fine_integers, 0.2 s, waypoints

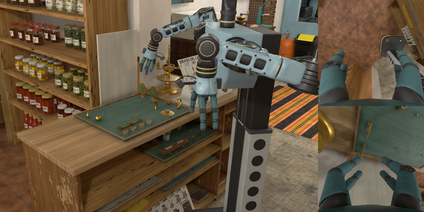R 317 -588 204, 25 -16 -96, 54 84 0, 43, tips 19 -29 131, 19 30 131, -19 29 131, -19 -29 131. L 263 428 335, 0 0 -100, 0 -100 0, 112, tips 19 66 131, 19 -66 131, -19 -66 131, -19 66 131. Base. Camera 552 1350 751, -15 -92 -37, -99 16 1
31739,-58842,20389,8067,27388,-1188,4283,1867,-2949,13092,1857,2954,13124,-1857,2906,13067,-1857,-2925,13089,26276,42837,33546,-31411,-3,21,11170,1857,6610,13104,1857,-6610,13103,-1857,-6610,13103,-1857,6612,13102,0,0,0

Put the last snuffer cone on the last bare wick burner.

37962,-55180,18765,7440,26996,-1303,4278,1868,-2997,13069,1857,2948,13130,-1857,2890,13084,-1857,-2911,13096,26216,42838,33556,-31417,-4,20,11170,1857,6611,13104,1857,-6610,13103,-1857,-6610,13103,-1857,6615,13101,3,3,4
